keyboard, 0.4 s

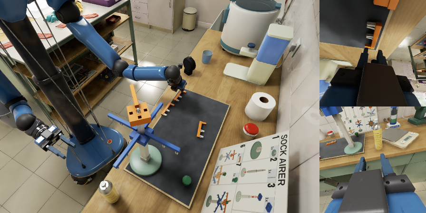R -386 679 336, 85 26 -47, -48 0 -88, 45. L 118 747 773, 26 87 42, -85 0 52, 28. Base. Camera 1832, 0 76 65, 100 0 0

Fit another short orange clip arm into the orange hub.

L> d2 f28 w4
